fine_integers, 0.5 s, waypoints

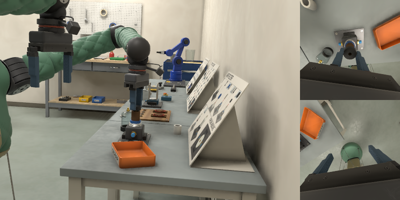R 541 -145 1060, 0 0 -100, -10 -100 0, 110. L 623 252 933, 0 0 -100, -11 -99 0, 37. Camera 1039 -846 1166, -31 93 -17, 95 32 5
54095,-14473,105987,31373,-1570,29,11000,62305,25219,93323,31359,-1796,-8,3658

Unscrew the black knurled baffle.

54093,-14455,106014,31374,-1580,32,11000,62305,25194,93326,27554,15050,-17,11
